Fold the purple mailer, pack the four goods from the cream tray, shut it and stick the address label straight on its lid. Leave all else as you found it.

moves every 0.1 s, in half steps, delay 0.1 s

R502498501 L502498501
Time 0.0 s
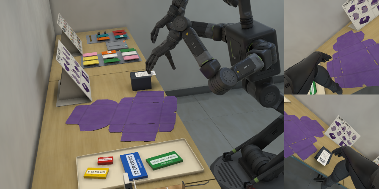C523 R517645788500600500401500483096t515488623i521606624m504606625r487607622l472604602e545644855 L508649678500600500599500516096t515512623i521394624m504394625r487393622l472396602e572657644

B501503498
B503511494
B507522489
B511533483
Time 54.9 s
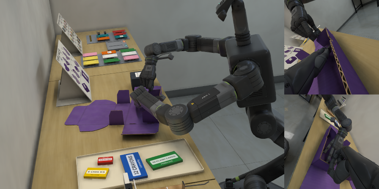C523 R497694725490599493477491403000t518540604i519552607m507547560r490544554l477543549e560657803 L486718696498599515495515401030t556396574i527357597m504346601r483356598l460377585e521675598

R532458507499504502500m500498504r500499503l501498503 Lm502517516r499500500
R482452520499512497500m500498506r500498505l501498504 Lr500499500
R435466524498516495500t500503499i501496498m500499505r500498504l501499504 Li500503504
R412486518499514497500t502511494i503489493l501499503e458488471
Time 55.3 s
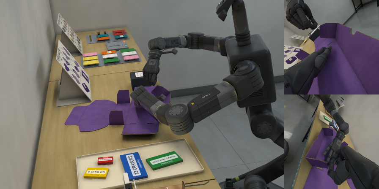C523 R492686728491599493470491405000t518539605i520551607m507544566r490542559l478541553e561654803 L486718696497599515495515401030t556396574i527357597m504346601r482355598l460377585e521675598

R395500512501514498500t503518488i504484487m500500501l501500501 Li500503503r500500499
R386500508502512501500t502514491i503487490m500500497r500501497l500501498 Li500503503m502518516
R383504504502512501500t501508495i502492495r500501497l500501498 Lr500500499
R383506504501514503500t500503498i501497498l500501498 Li500502502
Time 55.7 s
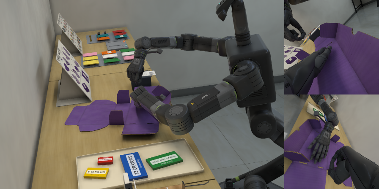C523 R469687730492599494462492408000t518540604i520550606m507544564r490542557l478541552e549653793 L486718696498599515495515401030t556396574i527357597m504346601r482355597l460377585e521675598

R387508504499514502500t500498500i500501500m500500497r500501498l500501498e438494426
R395510507499514502500i500502501m500501499 Lm502518517
R399520507500512500500t500498501m500500501r500500501l501499501
R412534507500512500500t501502499i501498499m500500504r500499503l501498503 Li500502503
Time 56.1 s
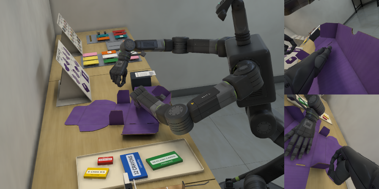C523 R448691731492599494454491412000t518538605i520552607m507544563r490543556l478541551e537652777 L486718696497599515495515401030t556396574i527357597m504346601r482355597l460377585e522675598

R443542504502510501500t502511494i503490493 Lm502519517
R476542504502506501500t503518488i504484487l500500501 Li500502503
R496538503t502515491i503487490m500501498r500501498l500501499 Li500502502
R504534502t502510494i503491493m500500497l500501498 Li500501501m502520518
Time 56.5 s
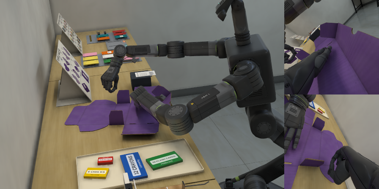C523 R443699732492600495451491413000t518541604i519551606m507545565r490543558l478541552e532655768 L486718696498599515495515401030t556396574i527357597m504346601r482355597l460377585e522675598

R505526498t501505497i502495497m500500497 Li500501501
R504516500t500500499i501499499m500500497r499501498l500501498 Li500502502
Rt500497501i500502501m500501498r499501498
Rt499497501m500500501r499500500l500500501 Lm502520518
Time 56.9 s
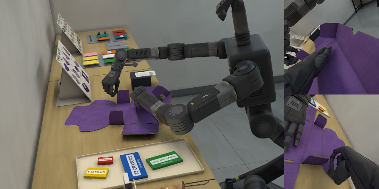C523 R444702732492600495451491413000t518539604i521551606m507545561r490543555l478542550e533658769 L486718696497599515495515401030t556396574i527357597m504346601r482355597l460377585e522675598

Rm500499504r500499503l501499502 Li500501501
Rt501507497i501493496m500499505r500498504l501498503 Lm502521518
R503500499t502515491i503486490l501499502
Rt503518488i502484487m500501500r500500499l501500500
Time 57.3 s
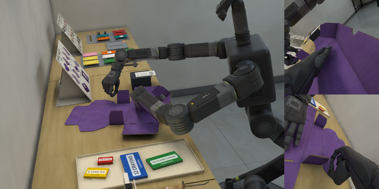C523 R444702732492600495451491413000t517540604i521550606m507544566r490542559l479540553e533658769 L486718696497599515495515401030t556396574i527357597m504346601r482355597l460377585e522675598

Rt502513492i501489492m500500497r500501497l500501498
R508494497t502508495i502493495m500500497 Lm503521518
R523486493501496503500t501503498i501497498m500500497r500501498l500501498
R537476491504492506500t501498501i500502501m500501497r500501498l500501498e523492549
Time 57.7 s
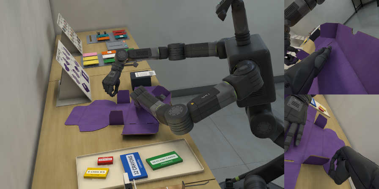C523 R446701731490599495453491412000t516540604i520550606m507545563r490543556l478542551e534658772 L486718696497599515495515401030t556396574i527357597m504346601r482355597l460377585e522675598

R549464490505488509500t501497501m500501499r500501499l500501500 Lm502522518
R557458487504486511500i500502501m500500502r500500502l501499502 Li499501501
R566464487504486511500t501503499i501496498m500499505r500499504l501498503
R568472488504486511500t502512494i503488492l501498503 Lm502522518
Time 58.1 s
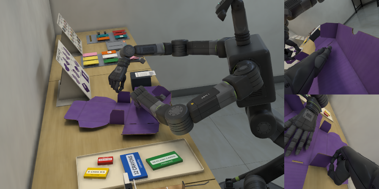C523 R457693729483599497461491408000t518539604i520551607m507544565r490542558l478541552e541656784 L486718696497599515495515401029t556396574i527357597m505347602r482355597l460377585e522675598

R569482491504486511500t503519489i504483487m500500502r500499501l500500501 Lm502522519
R569496491504486511500t502515490i503486489m500501498r500501497l500501499e539498548
R571506492504486511500t502510494i503490493m500500497r500501497l500501498 Li500500501
R563512493503488508500t501505496i502494496m500500497l500501498 Li500500501
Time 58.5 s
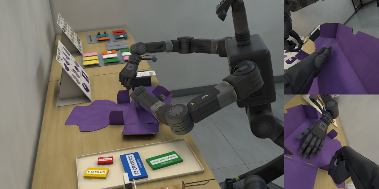C523 R471693728476597498471491405000t517541604i519551606m507545564r490543557l478541552e550655794 L486718696497599515495515401030t556396574i527356597m505346601r482355597l460377585e521675598

R549516495502492505500t500501499i501499499m500500497r500501498l500501498 Li500500501
R533514496501494503500t500497501i501502501r500501498 Li500499499
R521510497501496503500m500500501r500500501l501500501 Li500500499
R512504499m500499504r500499503l501499503 Li500501500
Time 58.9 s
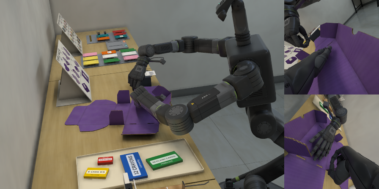C523 R477696727473596498474491404000t517538605i520552607m507545562r490543556l478542551e554657798 L486718696497599515495515401030t556396574i527356597m505346601r482355597l460377585e521675598

Rt501507497i501493496m500499505r500498504l501498503 Li500499499
R503500499t502515491i502486490 Li500501500
Rt503518488i502484487m500501500r500500499l500500499 Li500501500
Rt502513492i500489492m500500497r500501497l500501498 Li500501501
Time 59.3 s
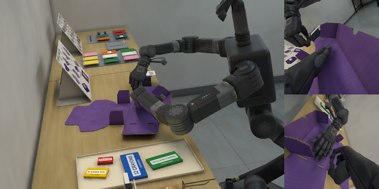C523 R477696727473596498474491404000t516541604i520550606m507544566r490542559l479540553e555657798 L486718696497599515495515401030t556396574i526357597m505346601r482355597l460377585e521675598

Rt502508495i501493495m500500497 Lm501523520
Rt502503498i501497498m500500497r500501498l500501498
R487484500498504495500t502498501i501502501m500500497r499501498l500501498
R462458506496512489500t501497501m500501499r499501499l500501500
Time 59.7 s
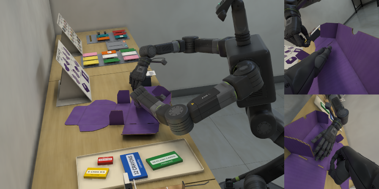C523 R475694727475597498472491404000t517539604i520551607m507544562r490543555l478542550e554657798 L486718696497599515495515401030t556396574i526357597m505346602r482355597l460377585e521675598

R431450509494516484500m500500502r500499502l501499502
R407466509493518481500t500502498i500498498m500500505r500498504l501498504 Lm501523519
R395490507493518481500t502511494i502490493e430484420
R394502509495518487500t503518489i503484488m500500501r500500501l500500501e429482411
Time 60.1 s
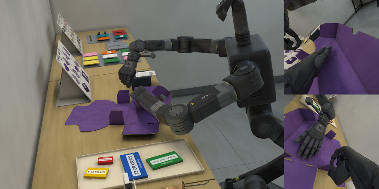C523 R460689729486599496461491408000t517539604i520551606m507544566r490542559l478540553e543654786 L486718696497599515495515401030t556396574i527357597m505347602r482355597l460377585e521675598

R404514510496516489500t503516491i503486490m500501497r500501498l500501498
R417530507497514492500t502511494i503490494m500500497
R443544504499510497500t502506497i502495497m500500497r500501498l500501498
R473546501500506500500t501501499i501499499m500501497r500501498l500501498
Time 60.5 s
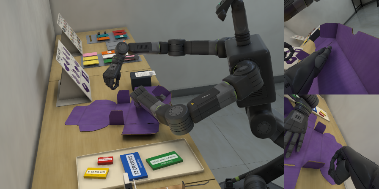C523 R444694730492600494453491412000t517541604i520550606m507545563r490543557l478541551e532653768 L486718696497599515495515401030t556396574i527357597m505347602r482355597l460377585e521675598

R496544503t500497501i500502501r500501498
R508542502m500500502r499500500l501500501
R511534501m500499504r500499502l501499503
R507516499t501503498i500497498m500498505r500498504l501499504
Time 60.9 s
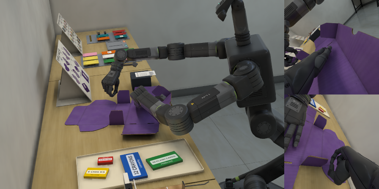C523 R444703731491599494452491413000t517538605i520552607m507545563r490543556l478542551e533658769 L486718696497599515495515401030t556396574i527357597m504347602r482355597l460377585e521675598

R503504499t502512494i502489493m499499504
Rt503519489i503483488m500500501r500500501l501500500
Rt502516491i503486490m500501498r500501498l500501498 Lm501523518
R503498499t502511494i503490493m500500497
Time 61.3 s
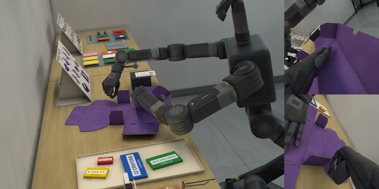C523 R444703730491599494452491413000t517541604i519550606m507545565r490542558l478542553e533658769 L486718696497599515495515401030t556396574i527357597m504347602r482355597l460377585e521675598

R514498498t501506496i501494496m500500497r500501497l500500498
R526496497t500501499i501499499m500500497l500501498 Lm501523519
R530484497503496504500t500497500i500502500r500501498 Lm501524519
R530470497504492506500i500502500m500500501r500500501l500500501
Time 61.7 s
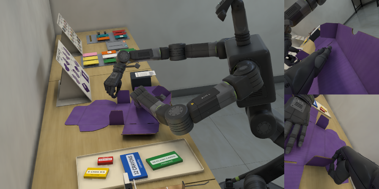C523 R447702730490599495452491413000t517540604i520552607m507544562r490543556l478542550e536659774 L486718696497599515495515401030t556396574i527357597m504347602r482355597l460377585e521675598

R537462493504490506500t501501499i501497498m500500504r500499503l501498503e521482539 Lm501524520
R545460493505488509500t502511494i503487492 Lm501523519
R558462490505488509500t503518489i504481486m500500502l501499501
R566470492505486509500t503517490i504482487m500500499r500501499l500501499 Lm499524520
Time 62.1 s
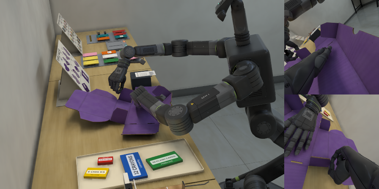C523 R456694729484599498460491409000t518541604i519551606m507544565r490542559l479541553e541656783 L486718696497599515494515401030t556396574i527357597m506347602r482355597l460377585e521675598

R571480492504486511500r500501498
R571492492504486511500i504483488m500501498l500501498 Lm499524520
R571506492505486509500t503517489 Lm499523520
R568518492503486508500t502513492i503486490m500500497r499501498l500501498e541504539
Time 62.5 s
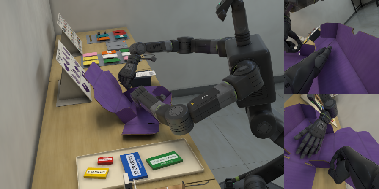C523 R468692728477597498468491406000t517541604i519551607m507545564r490543557l478542551e549656793 L486718696497599515494515401030t556396574i527357597m505347602r482355597l460377585e521675598

R558524494504490506500t503517489i504483487m500500498e536506532
R544524496503494504500t503514492i504485490m500500499e526508524 Lm499523519
R528520498501496503500t502512494i503487492m500500501r500500501l501499501e515510514
R516514499t502509495i502490494m500500503r500499502l501499502 Le492488512
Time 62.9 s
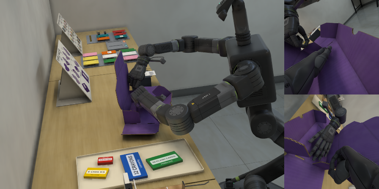C523 R477695727473596499473491404000t517541605i519550607m507545562r490544555l478542550e554657798 L486718696497599516494515401030t556396574i527357597m505347602r482355597l460377585e522675598

Rt502506497i502492496m500499504r500499503l501498503 Lm499523519
Rt501505498i501494497m500499504r500499503
Rt501506497i501493496r500499503l500499502
Rm500500502l500500502 Lm499522518
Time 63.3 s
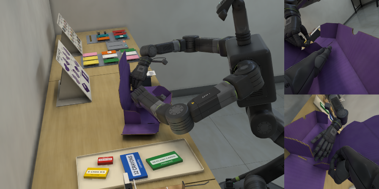C523 R478695727472596498474491404000t517541605i520551607m507544566r490542559l479540553e555656799 L486718696497599516494515401029t556396574i527357597m505347603r482355597l460377585e521675598

Rt502507497i501492495
Rt502508496
Rt502509496i498492495 L503502493
R498508499i501491495 L503478493m499522518
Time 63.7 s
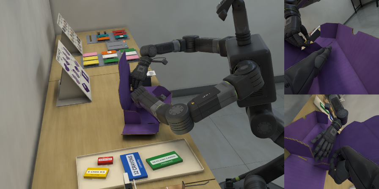C523 R478695727473596498474491404000t516541605i521550607m507544567r490542560l478541554e555656799 L487717696498599514494514401028t556396574i527357597m503349605r482355597l460377585e521674598

Rt502506498i500493497m500500497r500501497l501501498 L502458492489500499500
Rt502500500i500499499 L498446486494500504500m500519514
Ri500499500l500501498 L492440461503500508500m500507505
Rt501505498i499495497m500500501r500499500l500499501 L483434434512502512500m501490492e522476435
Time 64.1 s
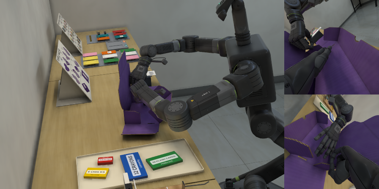C523 R477695727473596498474491404000t517540604i521551607m507544565r490543558l479542552e555656799 L486708693495599513494513401019t556396574i527357597m503369620r482355597l460377585e521670595

Rt502511494i501489492r500499501l500499501 L487442416519502516500m501480485
Ri502488492 L499450413524502516500m501482485
Rt503512493i502488491 L514460414526500515500
Rt502509495i502491494m500500497r500501498l500501498 L522466417527498513500m500499498
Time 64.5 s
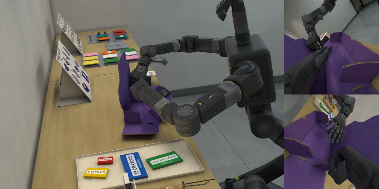C523 R478695727473596498474491404000t516541604i519550606m507544566r490542559l478541553e555656799 L485698677485595529491527404028t556396574i527357597m504349606r482355597l460377585e531669578

Rt502504498i502496498 L529472421529498514500m500501500
Rt501499501i501500501r500501497l500501498 L534478423530498512500m500496495
Rt501498501i500501501m500501499r500501499 L536484429530498512500
Rt501504498i500496498m500500502r500500501l501499502 L539492437527498513500e585500438
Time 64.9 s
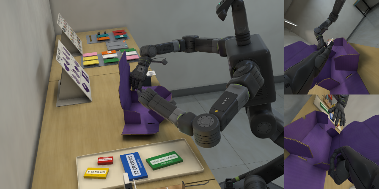C523 R477695727473596498474491404000t517540604i521551607m507544563r490543556l478542551e555656799 L490693662476585547489545412028t556396574i527357597m504350607r482355597l460377585e548672562

Rt502511493i502489491r500499502 L546504451518496513500
Rt503515491i503485488l500500501 L555516460510494511500m500501500
Rt503514491i502486489m500501499r500501499l500501499 L560528471504494511500
Rt503509495i503491494m500500497r500501497l500501498 L560534480500494509500m500497495
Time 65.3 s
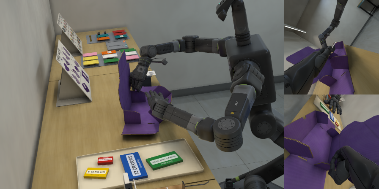C523 R478696727473596498474491404000t516541603i520550605m507544565r490542558l478541552e555657799 L500695653467578553488552416027t556396574i527357597m504352609r482355597l460377585e563669552

Rt502505498i502495498m500500497l500501498 L550530488499496506500
Rt501500500i501500500m500501497r499501498l500501498 L532520493500498504500
Rt501497502i500502502 L515510496
Rt500498501i498501501m500500502r500500501l501499501
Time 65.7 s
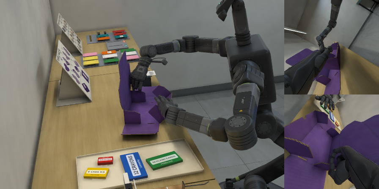C523 R477696727473596498474491404000t517540603i521552607m507546561r490544555l478543550e555657799 L507700651463577552488552415028t556396574i527357597m504350606r482355597l460377585e570666549

Rt501506497i500493495m500499504r500499503l501498503 Lm500501500
Rt503513492i503486489l501499503 L502498501m500497496
Rt503515490i504486488m500500501r500500501l500500501 Lm500496495
Rt503514491i504487490m500501498r500501498l500501499
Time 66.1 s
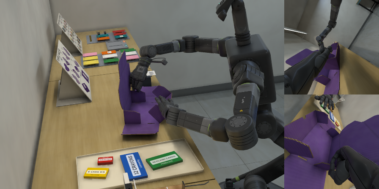C523 R477696727473596498474491404000t516540603i520551605m507544565r490542558l479541552e555657799 L507700651463577552487552415028t556396574i527357597m504351607r482355597l460377585e570666549

Rt502509494i503491494l500501498
Rt502505497i503495497m500500497r500501498 L503500504
Rt501500500i502499500m500501497r500501498l500501498
Rt500496502i500503502r500501498 Lm500501500
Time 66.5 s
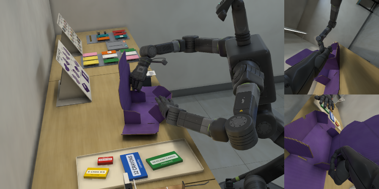C523 R477696727473596498474491404000t517540602i524550604m507545561r490544555l478542550e555657799 L507700652463577552487552415028t556396574i527357597m504350606r482355597l460377585e570666549

Rt501502499i498500500m500500502r500499501l500499501 Lm500497496
Rt502509495i500492494m500499504r500499503l501499503
Rt503514491i503486489r500499502l501499502
Rm500500501
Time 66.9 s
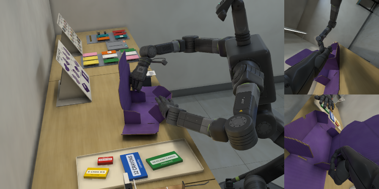C523 R477696727473596498474491404000t517541602i520551604m507545564r490543557l478542552e555657799 L507700652463577552487552415028t556396574i527357597m504350606r482355597l460377585e570666549

Rt503513492i504488492m500500499r500500499l500500499 L496504503
Rt502509495i503491495m500500497r499501498l500501498 L481522502501498503500
Rt502504498i503495498m500501497 L465538503
Rt501500500i502499500r500501498l500501498 L455534505499502497500
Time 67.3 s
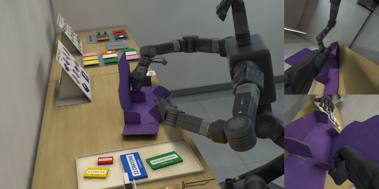C523 R477696727473596498474491404000t517541602i522551605m507546561r490543555l478542550e555657799 L503705652462576553488552416028t556396574i527357597m504350606r482355597l460377585e568670550

Rt500495503i500503503m500501498r500501498l500501499 L450520507498506490500
Rt501500500i498501501m500499502r500499501l500499502 L446512507497510483500e443526535
Rt502508495i500492494m500498504r500499503l501498503 L445514509495512478500m500499497
Rt503515491i503485488 L444518511495514478500m501499498
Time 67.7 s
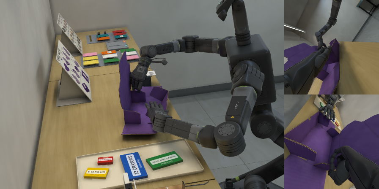C523 R477696727473596498474491404000t517540602i520551605m507545562r490543556l478542551e555657799 L494707654473580554487553416030t556396574i527357597m504347603r482355597l460377585e558676557

Rm500500501r500500501l501500501 L448524511493514477500
Rt503514492i504487491r500500499l500501500 L456530508494514475500
Rt503515492i504486491l500501499 L468532507494512475500m500499497
Rt503516492i504485491 L484530506495512478500m500498496
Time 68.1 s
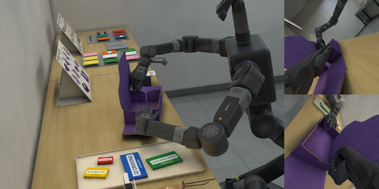C523 R477696727473596498474491404000t517541602i520551605m507545563r490543557l478542551e555657799 L485712656494584555488554417031t556396574i527352591m504348604r482355597l460376584e547681567

Ri504484490 L496526503493510481500m500498495
Rt503515492i504485490 L500526500493508488500i499504505m500498495
Rt503513494i503487492 L500524500491504491500m500498496
R497504501t502510495i502489494m500500501r500500501l500499501 L499522497492500494500i499506508m500499500
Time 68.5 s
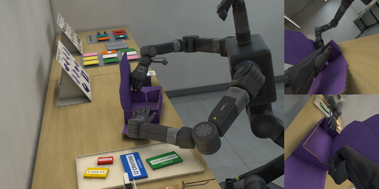C523 R478696727473596498474491404000t517541604i520550606m507545563r490543556l478542551e555657799 L485713656502584555486554417033t556396574i528351588m504346600r482355597l461373580e543683571

Rt502507497i502492496m500500502l501499502 Li499508510m500502503l498504505
Rt501505498i501494497m499499503r500499502 Li499509511m500502503l498505506
Rt502502500i501496499m499499503r500499503l501499503 Li499509512
Rm500499504r500499503l500499503 Li499509512l498506507
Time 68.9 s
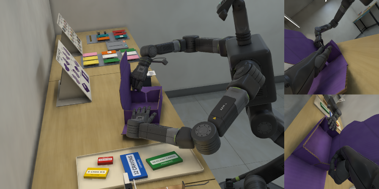C523 R478695727473596498474491404000t516541604i519550607m506544566r490542559l479541553e555657799 L485713656502584555486554417032t556396574i527352590m504347602r482355597l461373580e543683571

R496490503i501497499r500499503l500499503 Li498510513l498507508
R497470505t501504499i500496497m500500503 Li498511514l498507508
R499456511498496495500m500500501 Li498512514l497507508
R506454516495492487500t501505498i500495497 L501524498i498514515l498508508
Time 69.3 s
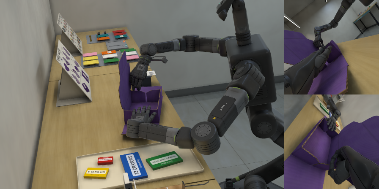C523 R478690728475597497475491404000t517540605i519551608m507543570r490541562l479540556e555655799 L485713656502583555486555418032t556396574i527353592m504347602r482355597l460375582e543683571

R518462526491488478500t501506498i501494497 Li498515516l498508509
R533466538490488475500t502506497i502493496 Ll498508509
R544476547489488477500m500500499r500500499l500501499 Li499513514l498507508
R547484549492490479500t501501500i501499499m500500497r500500497l501501498 Ll499509509
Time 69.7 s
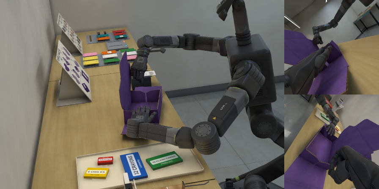C523 R485684734489599490480488403000t517541605i519550608m507543569r490541561l479540556e557654800 L485712656502583556486555418030t556396574i526355595m504347602r482355597l459376584e543683571

R540490541493492483500t501500500l500501498 Li500513514l499509509
R528494529494494488500m500501498r500501499 Li500514514
R514496513m500501500 Li500514514l499508508
R503498504502498496500m500500501l500500501
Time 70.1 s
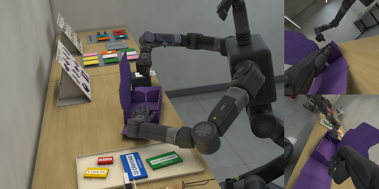C523 R491683741497599486484485402000t517540606i520551608m507544566r490542559l478541554e561654803 L485712656502583556486556418030t556396574i526356596m504347602r482355597l460378585e543683571

Rr500500501 Li500514514
R497500496501500498500
R498500499
Ll500507507
Li501515514
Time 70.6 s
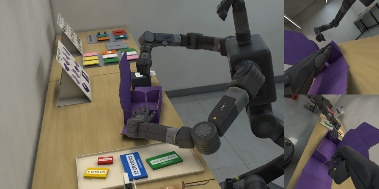C523 R491683741498599486484486402000t517540606i520551608m507544567r490542560l478541555e561654803 L485712656502583556486556418030t556396574i526356596m504347602r482355597l460378586e543683571

R496502498
hold
hold
Li500513513l499506506
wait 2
Ri500499500m500500501
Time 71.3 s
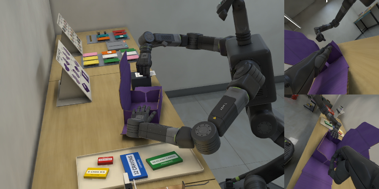C523 R491683740498599486484486402000t517540606i520551608m507544568r490542560l478541555e560654803 L485712656502583556487556418030t556396574i527356596m504347602r482355597l460378586e543683571

Rt501495506i499507508m499500507r500499502
Rt500479516i497526517m498504529r500494515l502496508
Rt497460518i500546516m498527549r498512548l502499531
Rt496456511i500541508m499551548r496550559l498524551 Ll499506505
Rt500471503i501526499m501557528r497568543l490559541 Ll499505505
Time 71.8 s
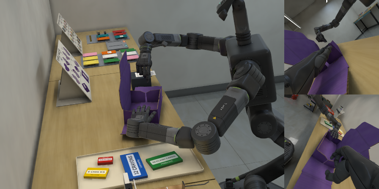C523 R491683740498599486484486402062t515503625i519594627m505566617r489550608l480539587e560654803 L485712656502583556487556418030t556396574i527356596m504347602r482355597l460378586e543683571

Rt500486498i502511497m499538508r499555514l491563517
Rt500494498i502506498m499518500l496541497 Ll499506506
Rr500508498l501514495 Ll499505505
Ri501504499r500503499l501505497
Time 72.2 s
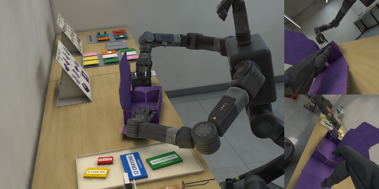C523 R491683740498599486484486402096t515488623i521603625m504605625r487605622l472601604e560654803 L485712656503583556487556418030t556396574i527356596m504347602r482355597l460378586e543683571

R497500501t500502501i500501500m500499500r500501499l501500500
R498504508t500512502i500494501m500493500r500494500l500495503 Li500515514
R499512517500498500500t500517502i500488501m500488500r500488500l500491504
R500520522500496500500m500488500r500488500l500491504 Li500515514
